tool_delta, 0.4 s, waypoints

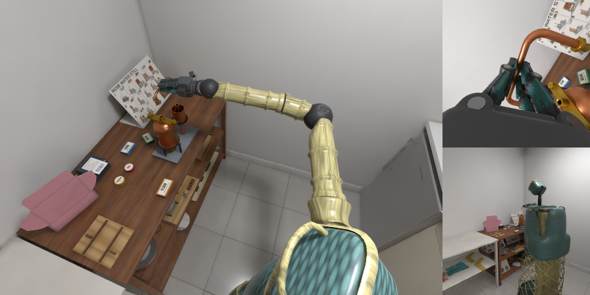R -280 656 902, -95 11 28, 11 99 -2, 11. Base. Camera 1091, -1 78 62, 100 1 0

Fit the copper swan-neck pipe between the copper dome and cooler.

R515564504511511502489 B500500500
